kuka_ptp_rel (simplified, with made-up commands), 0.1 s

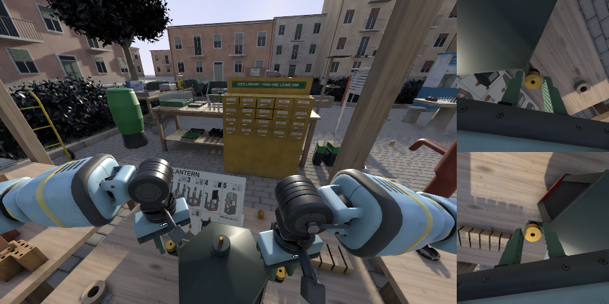R joints 110 34 -82 124 -90 97 -104, 379 -107 963, 0 0 -100, -25 97 0, 33. L joints 115 42 -87 118 91 -93 106, 431 163 962, 0 1 -100, -51 86 1, 33. Torso joints 423. Base. Camera 196 4 1360, 88 3 -47, 4 -100 0

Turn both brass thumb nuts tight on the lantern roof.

R: PTP_REL {A1 -0.20, A2 -0.10, A3 0.18, A4 -0.02, A5 -0.15, A6 0.14, A7 -12.09}
L: PTP_REL {A1 -0.36, A2 0.14, A3 0.38, A4 0.21, A5 -0.33, A6 0.02, A7 12.47}
